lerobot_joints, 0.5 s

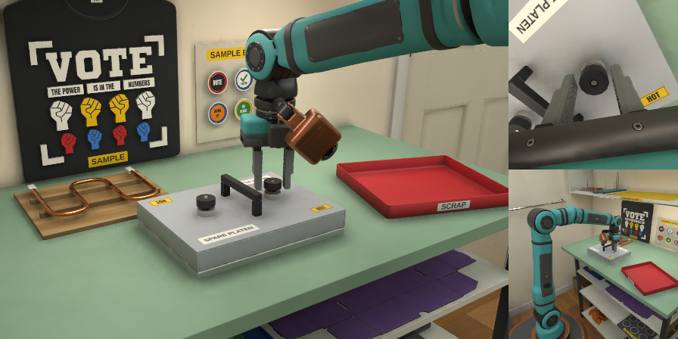R joints -4 3 103 0 74 -152, 680 41 76, 0 0 -100, -40 -91 0, 41. Camera -69 590 432, 78 -53 -34, -56 -83 2
{"j1.pos": -3.9, "j2.pos": 3.1, "j3.pos": 103.0, "j4.pos": -0.1, "j5.pos": 73.5, "j6.pos": -152.2, "grip.pos": 37}

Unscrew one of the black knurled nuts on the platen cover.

{"j1.pos": -3.8, "j2.pos": 3.0, "j3.pos": 103.0, "j4.pos": 0.0, "j5.pos": 73.6, "j6.pos": -82.6, "grip.pos": 37}
